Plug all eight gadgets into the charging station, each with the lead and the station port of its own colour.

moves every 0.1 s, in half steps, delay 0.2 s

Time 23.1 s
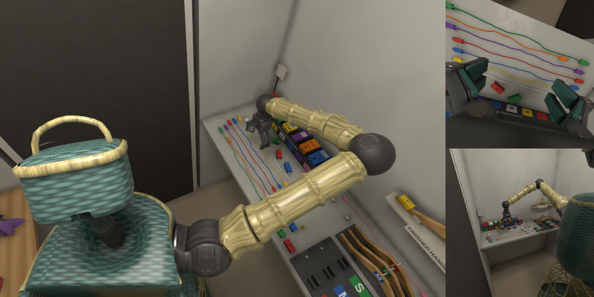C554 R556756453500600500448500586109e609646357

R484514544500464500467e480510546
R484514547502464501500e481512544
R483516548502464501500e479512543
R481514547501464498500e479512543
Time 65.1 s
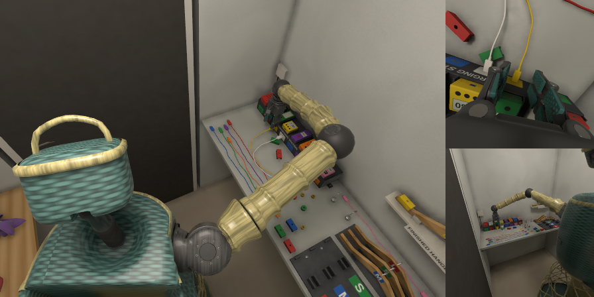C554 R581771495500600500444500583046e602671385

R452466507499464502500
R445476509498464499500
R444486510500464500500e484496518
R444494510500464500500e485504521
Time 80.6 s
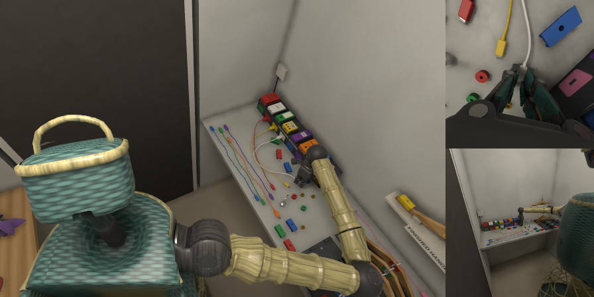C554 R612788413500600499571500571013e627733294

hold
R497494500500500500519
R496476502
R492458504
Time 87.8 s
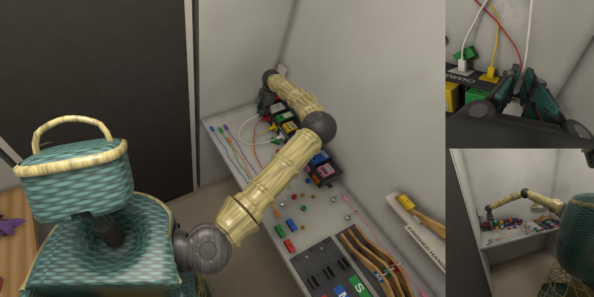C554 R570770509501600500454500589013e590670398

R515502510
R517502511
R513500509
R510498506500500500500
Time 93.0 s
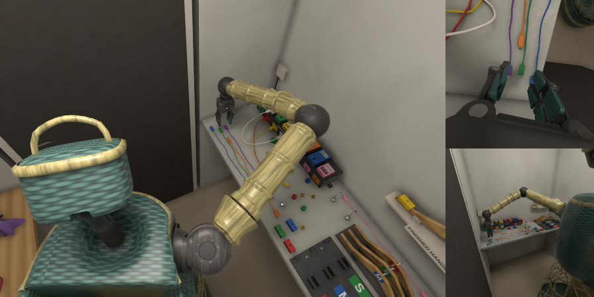C554 R517772491500600500406500466046e584667402

R498528499500496500500e496514507
R498510499
hold
hold
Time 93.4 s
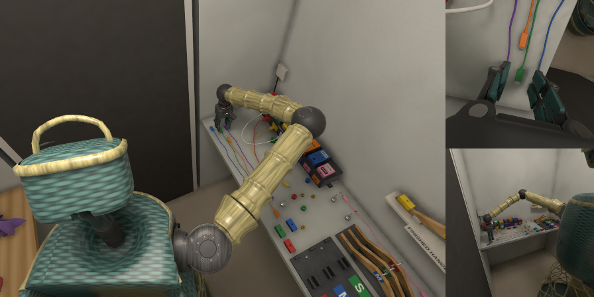C554 R516781491500600499410500457046e583672405

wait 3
R497498500
hold
hold
R498502499500500500477
R498514496502498501500
R500530494502496501500
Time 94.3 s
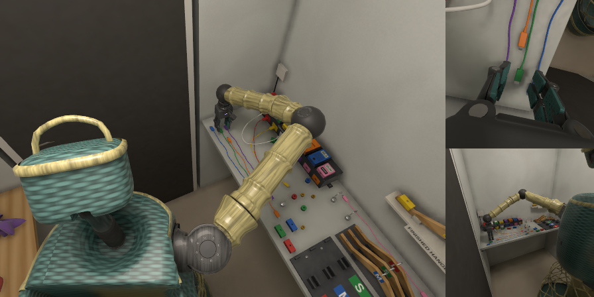C554 R516781491500600499409500458046e583672405

R500538494500496500500
R498538499e498524509
R497530500e500522506
R500522500e498514506
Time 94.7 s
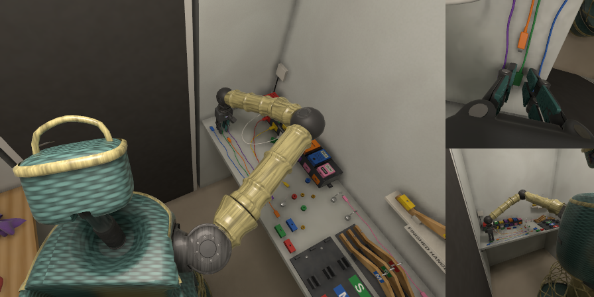C554 R516786490500600500410500456023e583674406

R500512500e497504503
hold
hold
R500502500500500500477
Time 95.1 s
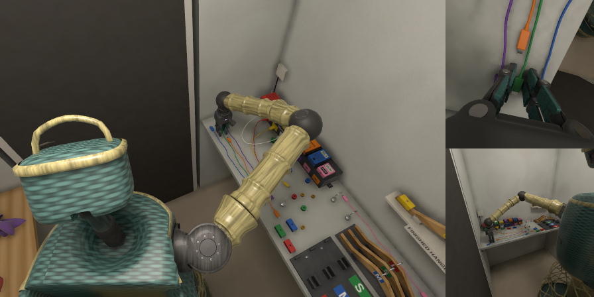C554 R516791490500600500410500455023e583677407

hold
hold
hold
R498482499500502500500
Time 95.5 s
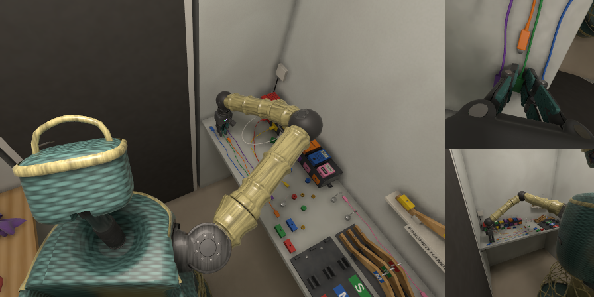C554 R516791490500600500411500455016e583677407

R498444499
R497408500500508500500e510456479
R498392499500516500500e512456476
R498388499500522500500e511454475
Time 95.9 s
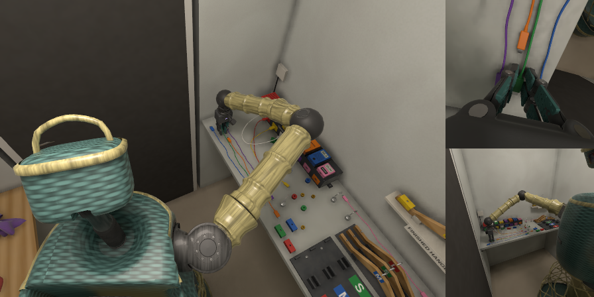C554 R516786490500600500410500456016e583674406

R500390500498526499500e504450477
R500388500498530499500e500448479
R497388500498530499500e500450479
R497386500500528500500e497450479
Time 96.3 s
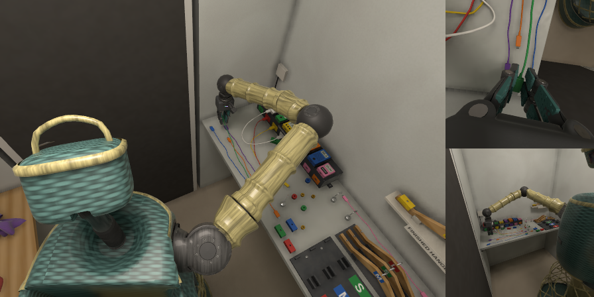C554 R516763490500600500405500470016e585664400

R500388500500528500500e495450478
R500388500499530502500e494452479
R498388499497530500500e491454482
R499388502498528499500e487454484
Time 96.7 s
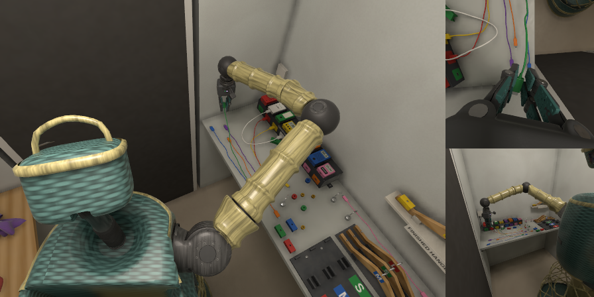C554 R516738490500600501400500492016e585653395

R502388507500528500500e483454486
R506396521500528500500e477460493
R515408541500530500500e468468507
R527450557498530499500e466486521
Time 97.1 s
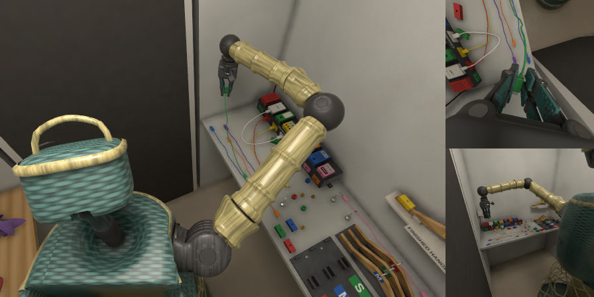C554 R516714490500600500401500514016e583643391

R541508569498528499500e474510531
R551558564501528498500e488530532
R555584552501530498500e499538526
R554594538501530498500e505542522
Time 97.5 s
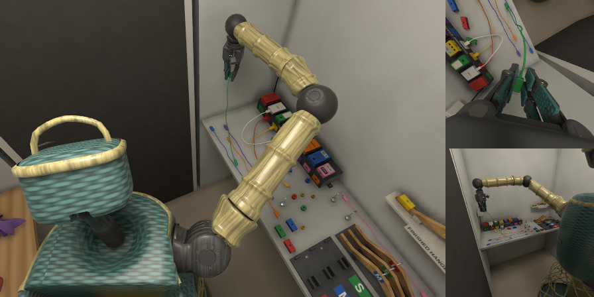C554 R522703501500600499406500535016e577640395

R551596530503528500500e510542516
R549600526503528500500e511542515
R550600524501528498500e509544518
R552600526501530498500e504546520
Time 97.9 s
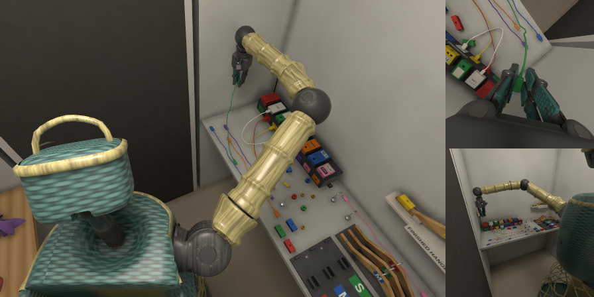C554 R533722511500600499416500555016e577649400

R549598526501530498500e502546520
R546596523500528500500e500548521
R544598522502528501500e499546520
R543602521503528500500e498552521
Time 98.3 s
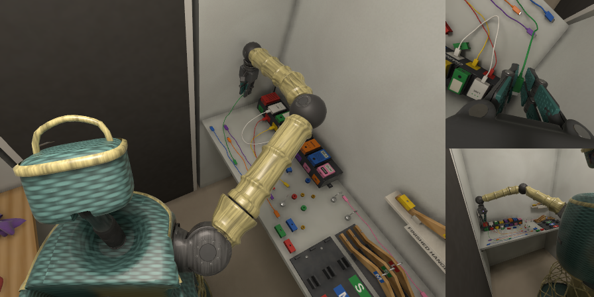C554 R544743517500600499430501572016e578658404

R538602520501528498500e496556520
R530600515501524498500e492554525
R519592511501516498500e492548519
R515576507501508498500
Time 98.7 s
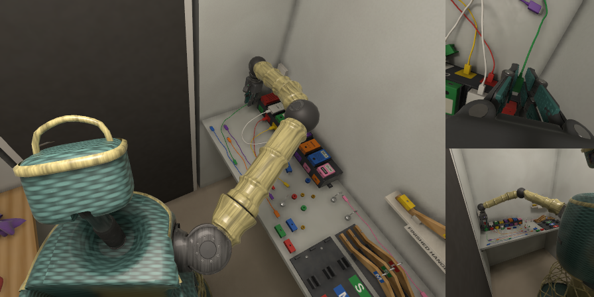C554 R554765521500600499447500585016e577670409

R515560507
R515540507
R513520506
R512506505
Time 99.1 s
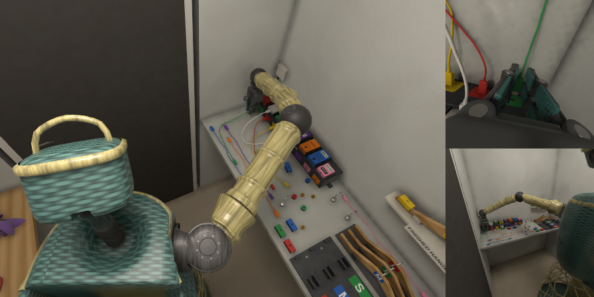C554 R558782524500600499454501589016e575679413

R507500504
R505498504
hold
hold
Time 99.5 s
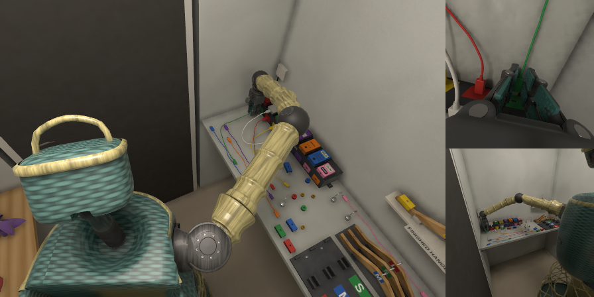C554 R561785525500600500454500589016e574682414

hold
R506498505500502500500
R514500512
R514502512
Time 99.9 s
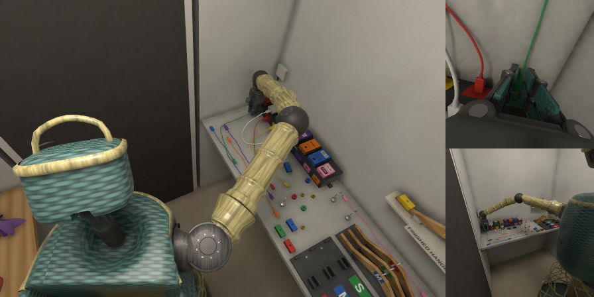C554 R561785525500600500454500589016e574682414

R511500509
R509498505
R510498503
R512498505
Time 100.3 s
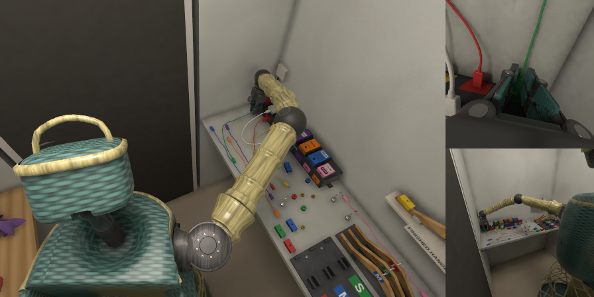C554 R564785528500600499454500589016e572684416

R515498507
R519498511
R524498512
R525500514
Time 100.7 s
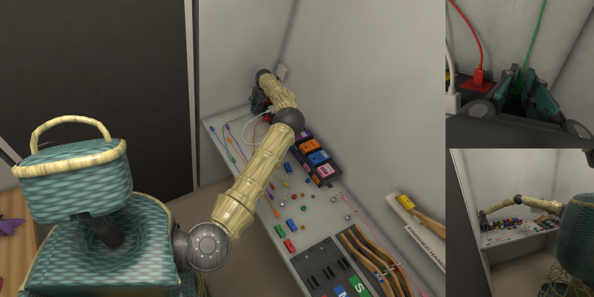C554 R565785528499600499454501589016e572685416

R525500514
Re504510498
R521500512
R509500505
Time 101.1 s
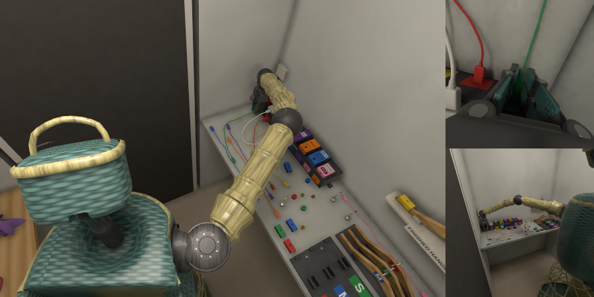C554 R566785529498600498454501589016e571687417

R498500499
R496500499
hold
hold
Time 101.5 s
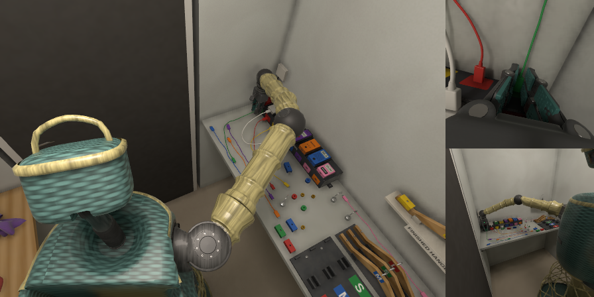C554 R566785529500600500454500589016e572686416

R496498499
hold
R494498498
hold
hold
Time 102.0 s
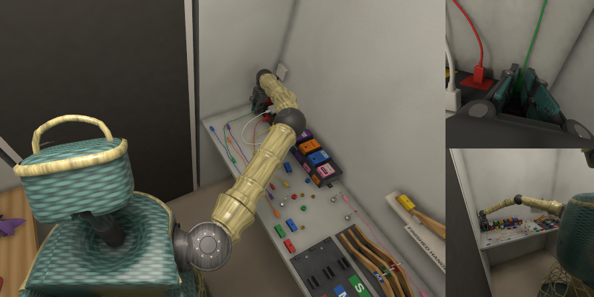C554 R566785529500600500454500589016e572685416

R496498499499500502517
R496494499
R496476499
R500450497500502500518
R496426489500508500500
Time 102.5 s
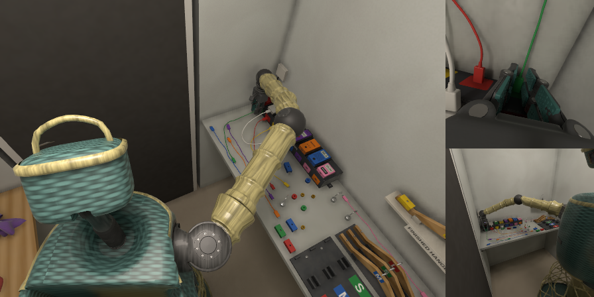C554 R566785529500600500454500589028e572685416

R489414475500514500500e525444471
R490420453500524500500
R496436428500534500500
R504460409500538500500e565440427
